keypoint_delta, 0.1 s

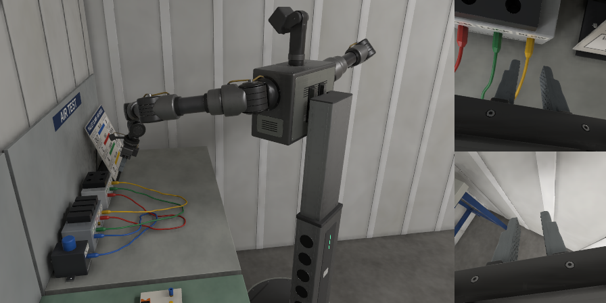R 348 542 2045, -55 64 53, 69 0 72, 28. L -487 681 1479, -40 91 -4, -10 0 99, 28. Base. Camera 1710, 0 38 93, 100 0 0

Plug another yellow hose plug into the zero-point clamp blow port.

R500500501 L525451498507500548496500473 B500500500
